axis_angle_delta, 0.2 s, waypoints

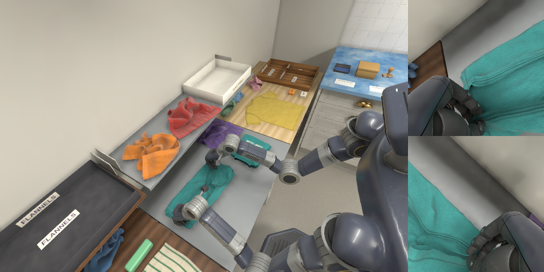R 615 -37 77, -11 -1 -99, 99 7 -11, 0, tips 16 45 122, 21 57 126, 4 54 124, -12 51 122, -28 53 109. L 586 257 51, -13 -1 -99, -99 -9 13, 0, tips 16 -44 122, 21 -58 125, 4 -56 124, -12 -52 122, -28 -54 110. Base. Camera 250 497 978, 43 -56 -71, -84 -54 -8

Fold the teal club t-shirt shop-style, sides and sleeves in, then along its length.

right position: 1.6 -0.1 -1.4; rotation: 0.19 0.88 0.43 0.3; thumb: 0.1 1.1 -0.4; index: -0.1 -1.1 -0.4; middle: 0.0 -0.1 -0.1; ring: 0.0 0.1 0.0; little: 0.0 0.1 0.0
left position: 0.7 0.0 -0.6; rotation: 0.12 0.99 0.00 0.8; thumb: 0.0 -1.1 -0.4; index: -0.1 1.1 -0.4; middle: 0.0 0.3 -0.1; ring: 0.0 0.0 0.0; little: 0.0 0.0 0.0
base: 0.0 0.0 0.0
